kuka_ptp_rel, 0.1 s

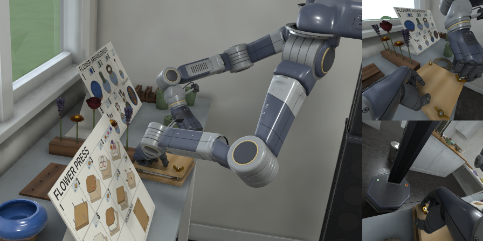R joints 16 58 -86 62 96 -88 -105, 400 -23 62, -1 0 -100, -85 52 1, 22, tips 15 20 124, 16 71 126, 7 44 75, -9 40 66, -21 40 59. L joints 65 45 -97 80 92 -47 -18, 457 110 56, -27 -52 -81, -87 49 -2, 13, tips 19 -29 123, 17 -70 125, 6 -44 73, -10 -41 64, -21 -39 59. Torso joints 655. Base. Camera 73 1392 730, 23 -90 -37, -96 -28 9

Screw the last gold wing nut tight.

R: PTP_REL {A1 -1.30, A2 0.20, A3 0.53, A4 -1.27, A5 0.17, A6 0.05, A7 -0.15}
R: GRIP(24.8)
L: GRIP(20.9)
